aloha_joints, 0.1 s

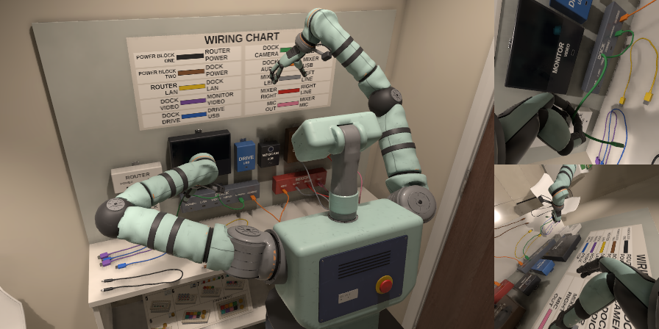R joints 141 44 -68 50 144 -116 -1, 535 -81 606, 44 -29 -85, 27 94 -19, 81, tips 13 -10 103, 18 89 104, 3 90 105. L joints 86 87 -63 130 93 -103 81, 485 300 247, 6 42 -91, -99 15 0, 0, tips 14 -35 91, 17 -42 92, 5 -38 53. Torso joints 205. Base. Camera -505 451 921, 82 -31 -48, -35 -94 1
[1.504, 1.520, -1.093, 2.271, 1.616, -1.803, 1.418, 0.00, 0.014, -0.035, 0.091, 0.017, -0.042, 0.092, 0.005, -0.038, 0.053, 2.459, 0.762, -1.190, 0.866, 2.518, -2.032, -0.020, 1.00, 0.013, -0.010, 0.103, 0.018, 0.089, 0.104, 0.003, 0.090, 0.105, 0.205, 0.000, 0.000, 0.000]

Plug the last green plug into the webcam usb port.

[1.499, 1.529, -1.118, 2.260, 1.623, -1.851, 1.494, 0.00, 0.016, -0.043, 0.087, 0.018, -0.035, 0.087, 0.005, -0.038, 0.053, 2.459, 0.763, -1.190, 0.867, 2.517, -2.032, -0.020, 1.00, 0.013, -0.010, 0.103, 0.018, 0.089, 0.104, 0.003, 0.090, 0.105, 0.205, 0.000, 0.000, 0.000]
